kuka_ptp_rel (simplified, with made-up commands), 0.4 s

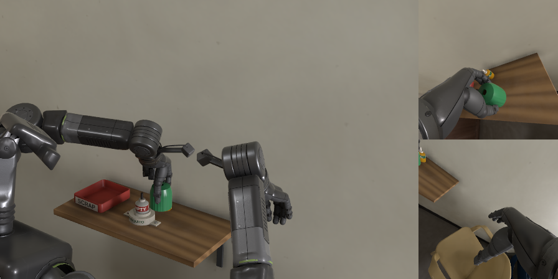R joints 138 79 -80 108 -86 100 -150, 409 -399 229, 0 0 -100, 100 0 0, 96, tips 15 -12 123, 21 106 124, 4 106 125, -13 107 122, -28 104 102. L joints 127 6 -100 78 81 -92 93, 577 -14 124, 0 1 -100, -92 -40 0, 51, tips 15 -13 125, 24 -78 126, 6 -79 125, -10 -43 56, -22 -42 51. Torso joints 176. Base. Camera -732 -1006 962, 78 50 -38, 56 -83 4

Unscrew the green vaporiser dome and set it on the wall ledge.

R: PTP_REL {A1 0.12, A2 -0.03, A3 0.08, A4 -0.06, A5 0.05, A6 0.12, A7 -0.01}
L: PTP_REL {A1 -5.82, A2 4.66, A3 -0.84, A4 8.73, A5 -6.36, A6 11.25, A7 -7.58}
L: GRIP(35.2)
L: SET_thumb({thumb_x 0.5, thumb_y -1.1, thumb_z 0.0})
